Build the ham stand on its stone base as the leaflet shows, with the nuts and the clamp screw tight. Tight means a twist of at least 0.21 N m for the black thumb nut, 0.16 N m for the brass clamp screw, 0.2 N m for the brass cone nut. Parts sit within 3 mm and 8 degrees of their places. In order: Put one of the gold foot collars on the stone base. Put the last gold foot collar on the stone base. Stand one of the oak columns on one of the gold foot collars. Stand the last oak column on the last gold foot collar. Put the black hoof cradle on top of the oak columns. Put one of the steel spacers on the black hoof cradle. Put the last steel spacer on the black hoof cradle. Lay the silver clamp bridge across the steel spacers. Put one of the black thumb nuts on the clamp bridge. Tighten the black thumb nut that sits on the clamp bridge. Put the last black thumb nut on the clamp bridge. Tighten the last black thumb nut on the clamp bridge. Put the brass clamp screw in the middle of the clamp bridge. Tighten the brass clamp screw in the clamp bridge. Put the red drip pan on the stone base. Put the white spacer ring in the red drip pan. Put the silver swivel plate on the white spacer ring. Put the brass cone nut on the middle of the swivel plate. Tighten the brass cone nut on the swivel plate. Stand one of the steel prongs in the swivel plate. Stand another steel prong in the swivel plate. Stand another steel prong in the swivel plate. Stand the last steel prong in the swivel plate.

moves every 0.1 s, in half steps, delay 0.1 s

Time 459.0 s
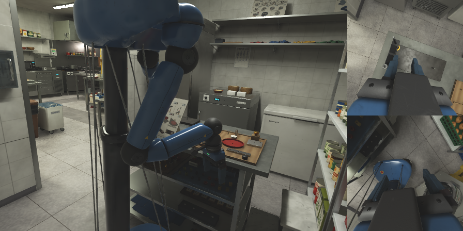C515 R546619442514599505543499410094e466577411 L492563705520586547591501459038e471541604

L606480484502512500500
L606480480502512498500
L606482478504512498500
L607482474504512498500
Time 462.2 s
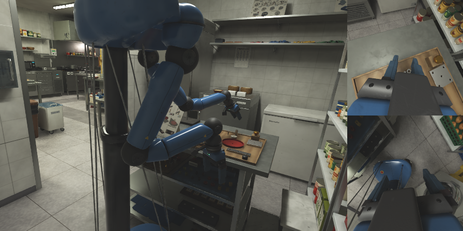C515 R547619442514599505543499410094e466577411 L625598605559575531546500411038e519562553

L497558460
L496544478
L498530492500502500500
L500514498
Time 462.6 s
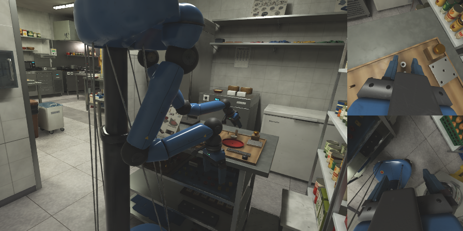C515 R546619442514599505543499410094e466577411 L624609597560574529544500410038e516566548

hold
hold
hold
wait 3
L502514504
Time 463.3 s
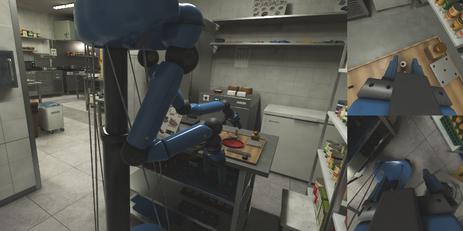C515 R546619442514599505543499410094e466577411 L624610597560574529543500410038e516566548

L504528506
L504532504
L502532502
L500530500
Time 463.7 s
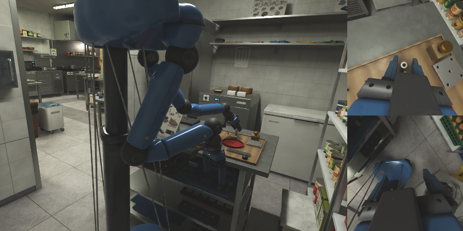C515 R546619442514599505543499410094e466577411 L625616598560574529543500410038e517565549

L498526500
L498516500
hold
L500500500
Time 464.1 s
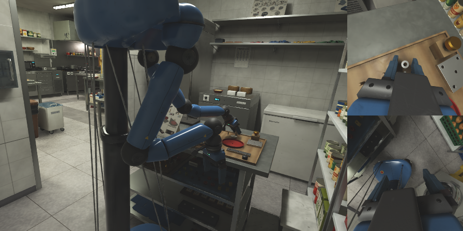C515 R546619442514599505543499410094e466577411 L625621598560574529543500410038e517565549

hold
L500500500500498500462
hold
hold
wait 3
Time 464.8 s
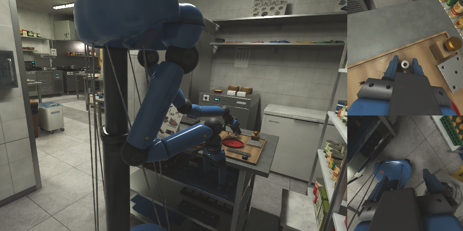C515 R546619442514599505543499410094e466577411 L625621598560574529544500410038e517565549

hold
hold
hold
hold
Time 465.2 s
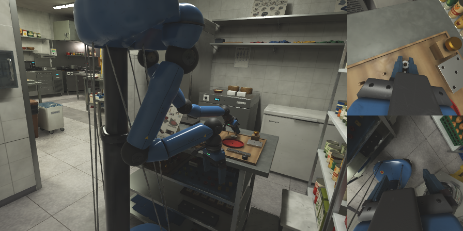C515 R546619442514599505543499410094e466577411 L625621598560574529544500410016e517565549

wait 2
L500478500
L500456500
L508442502
L516438506
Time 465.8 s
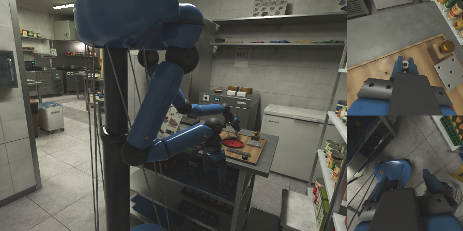C515 R547619442514599505543499410094e466577411 L625615598560575529544500410016e517565549

L518446508
L516460508
L510478504
hold
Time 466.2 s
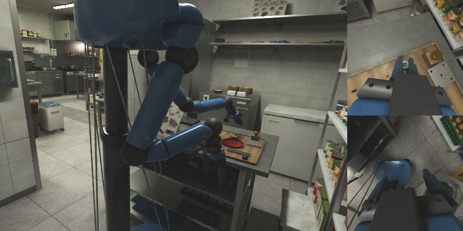C515 R547619442514599505543499410094e466577411 L629605600560574529544500410016e520562550

hold
B498502497
B491508488
B482516476
L494494502500500498500 B474523466
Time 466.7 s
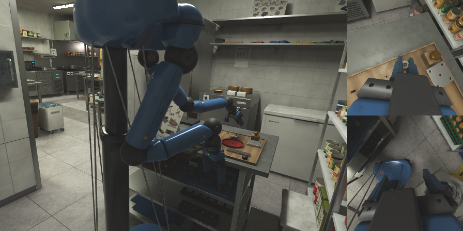C515 R545619441513599505541499409094e463577412 L630605598560575528542500409016e520562550

B469527460
L490494502 B467529458
B469528460
B474523466
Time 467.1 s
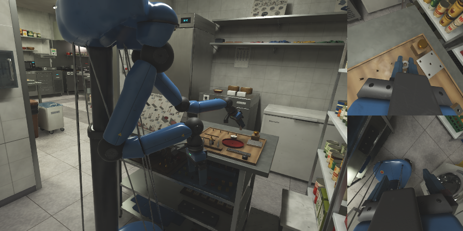C515 R524618439514599504531499405094e440577418 L627604584564574521532500405016e513562550

B482516475
B491508487
hold
hold
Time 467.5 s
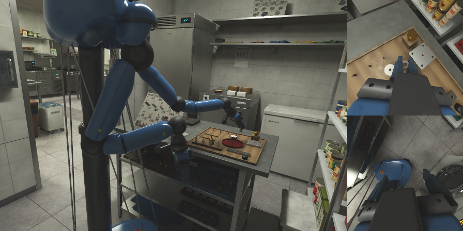C515 R511618439515599502523499403094e426577424 L624604576565574516524500403016e508562550

hold
hold
hold
hold
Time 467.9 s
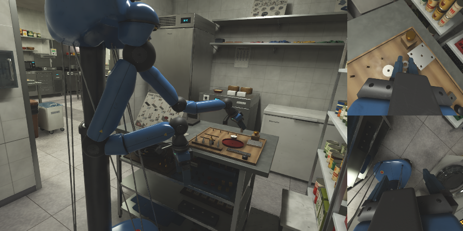C515 R512619438514599502523499403094e426577424 L626605575565574516524500403016e509562550

hold
hold
hold
hold
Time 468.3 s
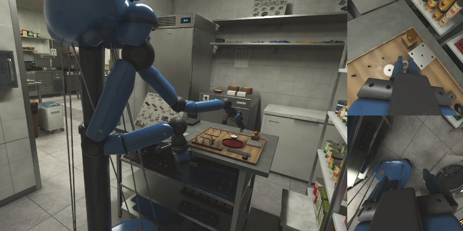C515 R512619438515599502523499403094e426577424 L625605576565574516524500403016e508562550

hold
hold
hold
hold
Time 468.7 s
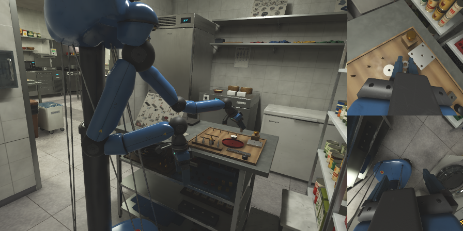C515 R512619438515599502523499403094e426577424 L625605576565574516524500403016e508562550

L498500500
hold
hold
L500498502
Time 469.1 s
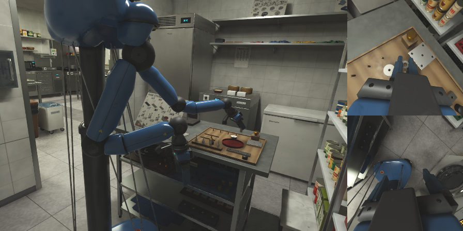C515 R512619438515599502523499403094e426577424 L625605576565574516524500403016e508562550

hold
L498494502
L488474512500498500500
L478450524500496500500
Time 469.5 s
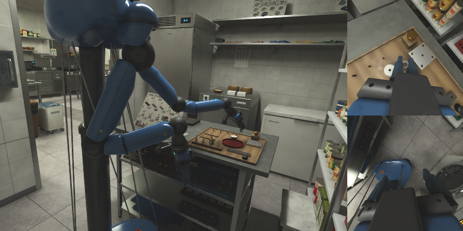C515 R512619438515599502523499403094e426577424 L624604576565574516524500403016e508562550

L467428535500492500500
L463412545500492500500
L461406549500492498500
L461408549500490498500
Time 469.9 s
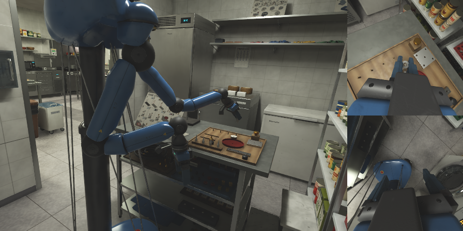C515 R512619438515599502523499403094e426577424 L617587585565574520529500404016e505564552

L461410551502490498500
L463410553502490496500
L461410557502490496500
L459414559502490496500
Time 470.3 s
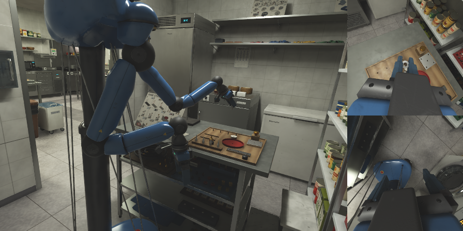C515 R512619438515599502523499403094e426577424 L609567596565572525536500407016e505564557

L455420565502488494500
L451426571502486494500
L445438577502486496500
L439452579502486496500
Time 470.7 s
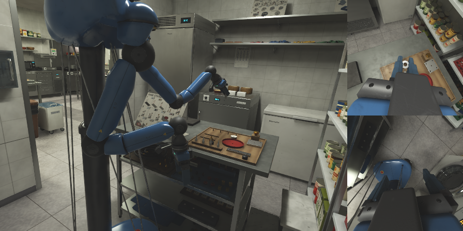C515 R512619438515599502523499403094e426577424 L598550611565569532545499411016e505561564

L434464583502486496500
L432472585502484498500
L430478585502484498500
L428480585502484498500
